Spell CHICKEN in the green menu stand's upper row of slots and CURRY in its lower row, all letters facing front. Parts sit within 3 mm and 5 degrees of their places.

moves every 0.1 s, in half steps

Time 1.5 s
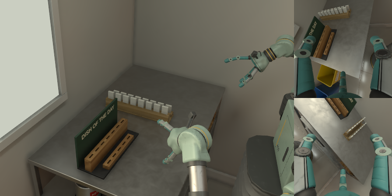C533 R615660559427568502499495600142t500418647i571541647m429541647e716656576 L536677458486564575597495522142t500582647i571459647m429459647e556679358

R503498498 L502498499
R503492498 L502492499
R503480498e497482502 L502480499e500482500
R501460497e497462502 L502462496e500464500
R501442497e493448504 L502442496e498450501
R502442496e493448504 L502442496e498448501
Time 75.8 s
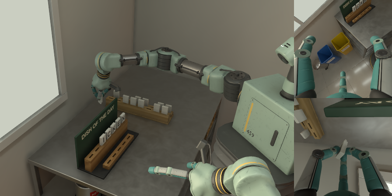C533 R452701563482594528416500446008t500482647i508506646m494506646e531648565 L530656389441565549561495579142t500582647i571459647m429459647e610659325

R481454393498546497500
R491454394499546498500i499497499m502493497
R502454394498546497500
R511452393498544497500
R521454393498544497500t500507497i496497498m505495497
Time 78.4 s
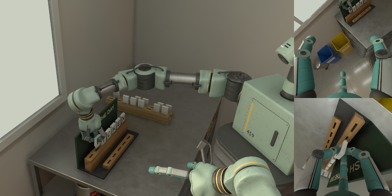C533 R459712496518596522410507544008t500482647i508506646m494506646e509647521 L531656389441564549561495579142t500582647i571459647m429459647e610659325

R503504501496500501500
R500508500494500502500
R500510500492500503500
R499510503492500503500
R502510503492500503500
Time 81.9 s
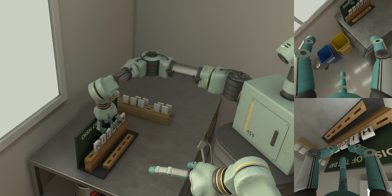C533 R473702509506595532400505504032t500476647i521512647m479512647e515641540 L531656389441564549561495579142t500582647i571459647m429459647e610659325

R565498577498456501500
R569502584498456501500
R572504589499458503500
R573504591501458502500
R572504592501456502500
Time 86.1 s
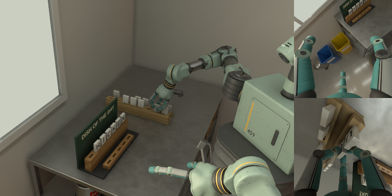C533 R527724580468594513462500408016t500483647i513508647m486509647e611653594 L531656389441564549561495579142t500582647i571459647m429459647e610659325

R502500499t500506497i495496497m505495497
Rm505496497
Rt500507498
Rt500506498i497496498
hold
R502496499
R502490499
R502478499
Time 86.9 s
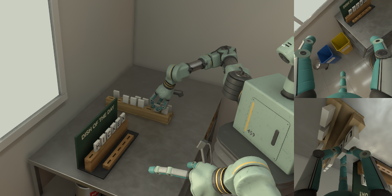C533 R527724580469594513462500408013t500484647i511507646m488508646e611652594 L531656389441565549561495579142t500582647i571459647m429459647e610659325

R500466493500502500500i497495498m502496499
R489458472499508498500
R476456449499516498500e437478505
R468462433499528498500
R466468429499538498500
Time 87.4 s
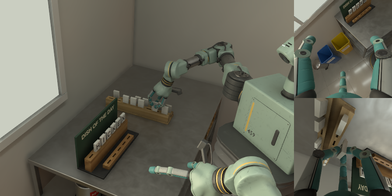C533 R524717574470594514456500410013t500483647i511507646m488508646e602648595 L531656389441564549561495579142t500582647i571459647m429459647e610659325

R463470424498542497500t500507497i498495498
R458470417496544498500
R454468408496546498500
R453468402495548496500
R450466397497548495500i499495498m501496499
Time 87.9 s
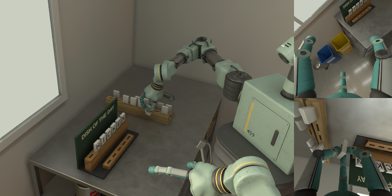C533 R513710555479595521427500432013t500483647i511507646m488508646e574642592 L530656389441565549561495579142t500582647i571459647m429459647e610659325

R447466396498546497500
R447466396498546497500
R448466398496546498500
R450466397496548498500e381504415 Le498502501
R448466395496548498500e386496409
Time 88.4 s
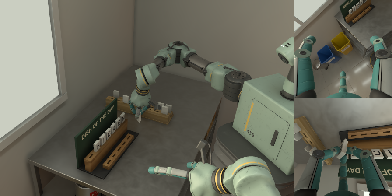C533 R501703532491597524408501461013t500483647i511507646m488508646e544644577 L530656389441565549561495579142t500582647i571459647m429459647e610659325

R447464396498546497500e396484403 Le498502501
R447464396498546497500
R448464398496546498500
R448466398497546499500
R449468400496546498500
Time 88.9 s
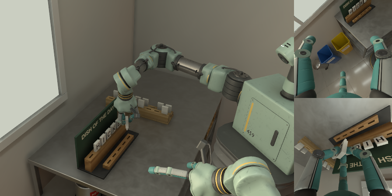C533 R490697511501597524400503492013t500483647i511507646m488508646e524639556 L530656389441565549561495579142t500582647i571459647m429459647e610659325

R448470402496546498500
R448476410496546498500
R447486418496546498500
R446500432496546498500
R442514444498542497500
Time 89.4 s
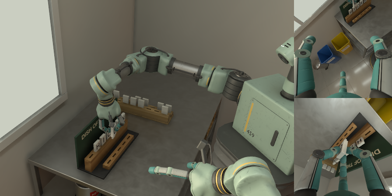C533 R476692489513597518405506531013t500483647i511507646m488508646e513634534 L531656389441564549561495579142t500582647i571459647m429459647e610659325

R432538458499528498500
R420560469498514501500
R422580486
R431586504
R450570516
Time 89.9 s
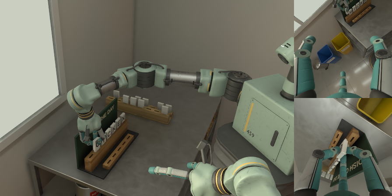C533 R459706483516597516410508544013t500483647i511507646m488508646e508643515 L530656389441564549561495579142t500582647i571459647m429459647e610659325

R469548515
R486524511
R496510505
hold
hold
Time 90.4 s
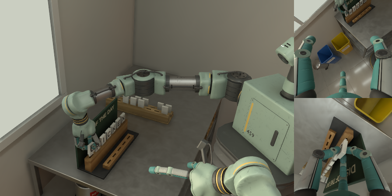C533 R454713486515598516410507543013t500483647i511507646m488508646e508648510 L531656389441564549561495579142t500582647i571459647m429459647e610659325

hold
hold
hold
R507496503
R508496505
hold
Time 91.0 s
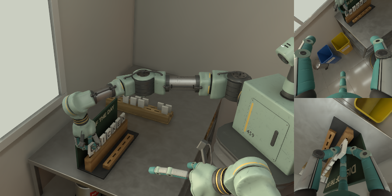C533 R455713486515598516410507543013t500483647i511507646m488508646e508648511 L531656389441564549561495579142t500582647i571459647m429459647e610659325

hold
hold
R504498499503500501500
R504500499509502503500
R506504501514504507500
R507506503513504508500
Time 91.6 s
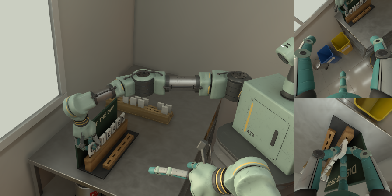C533 R455713486514597519410505544013t500483647i511507646m488508646e508648510 L531656389441564549561495579142t500582647i571459647m429459647e610659325

R508508505503502508500
R507508507496502505500
R507506510
R505504508502500499500
R503504501508500495500
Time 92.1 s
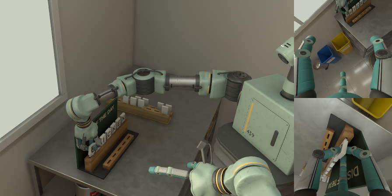C533 R455715487511597521411500546013t500483647i511507646m488508646e508649514 L531656389441564549561495579142t500582647i571459647m429459647e610659325

R500508493518500491500
R501510490521500491500
R506496501497500502500
hold
R506486513
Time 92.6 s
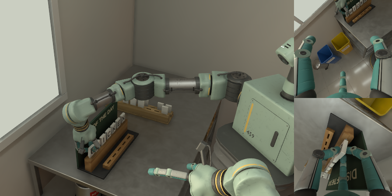C533 R455717486514596526411500546013t500483647i511507646m488508646e508649510 L530656388441564549561495579142t500582647i571459647m429459647e610659325

hold
hold
Ri499496499m501495498
R503494498
R504486499
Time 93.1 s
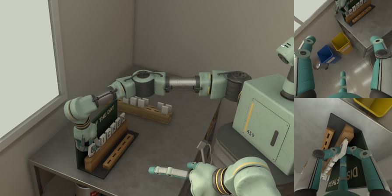C533 R455716487512597523411501546013t500483647i511507646m488508646e508649510 L531656389441564549561495579142t500582647i571459647m429459647e610659325

R506476501
R505478504
R504484502
hold
hold
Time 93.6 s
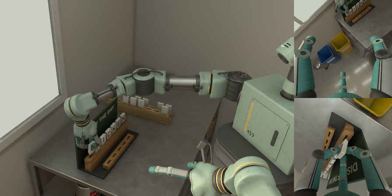C533 R455713487512597523411501546013t500483647i511507646m488508646e508647511 L531656389441564549561495579142t500582647i571459647m429459647e610659325

R504496499
hold
hold
hold
R503498498502500499500
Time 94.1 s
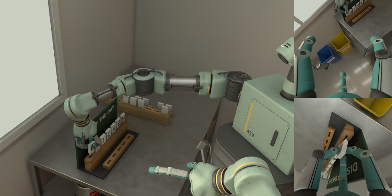C533 R455713487512597523411501546013t500483647i511507646m488508646e508647511 L531656389441564549561495579142t500582647i571459647m429459647e610659325

R501502494501500497500
R502506492501500494500
R501508494499500496500
R503508498497498499500
R505508504494500502500
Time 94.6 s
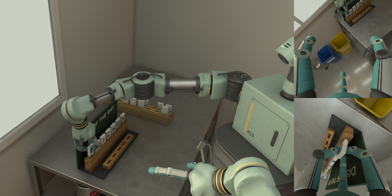C533 R454715486515596523411503545013t500483647i511507646m488508646e508649506 L530656389441564549561495579142t500582647i571459647m429459647e610659325

R508506509
R509504511
R505502504506500498500
R501504497514500496500
R500506488521498491500
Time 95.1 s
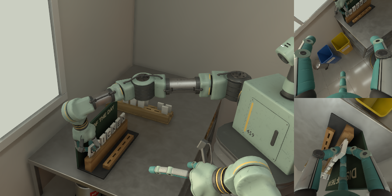C533 R454716487516595525411503546013t500483647i511507646m488508646e508650506 L531656389441565549561495579142t500582647i571459647m429459647e610659325

R500506488519498492500
R503504491516500495500
R509504496e519522401
R512502500504500499500
hold
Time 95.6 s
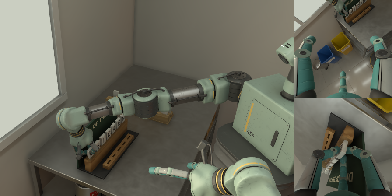C533 R454718485520592534411503545013t500483647i511507646m488507645e510654483 L531656389441564549561495579142t500582647i571459647m429459647e610659325

hold
R509498503
hold
hold
Rt500505498i499497500m500497500
